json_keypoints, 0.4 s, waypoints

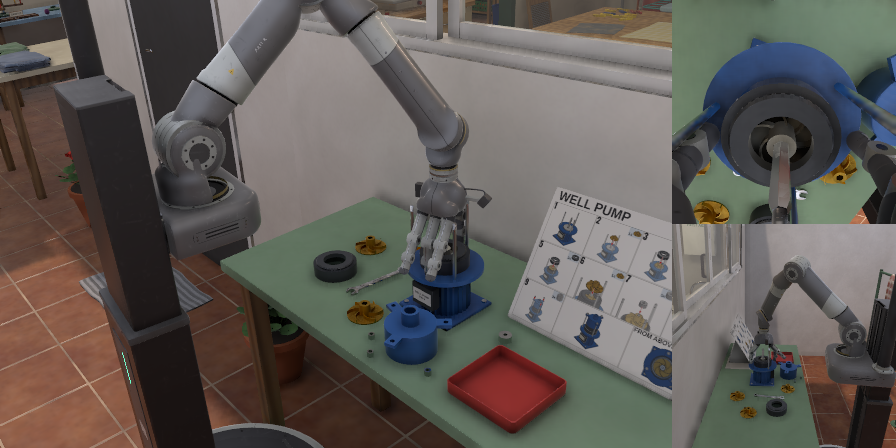R 511 -232 144, 0 0 -100, -91 -41 0, 123, tips 0 -74 176, 30 124 158, 0 72 178, -30 125 157. Camera -330 -1245 891, 44 78 -45, 85 -53 -8
{"arm": {"points": [511.1, -231.9, 264.3, 576.4, -202.5, 144.3, 445.6, -261.3, 144.4], "thumb": [0.0, -74.4, 176.4], "index": [30.3, 124.2, 157.5], "middle": [0.0, 72.2, 178.3], "ring": [-30.3, 124.7, 156.9]}}

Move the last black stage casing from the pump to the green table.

{"arm": {"points": [510.9, -232.0, 265.1, 566.9, -206.4, 145.3, 455.8, -257.0, 144.8], "thumb": [0.0, -62.4, 176.4], "index": [30.3, 124.7, 157.3], "middle": [0.0, 61.0, 178.3], "ring": [-30.3, 125.0, 156.8]}}
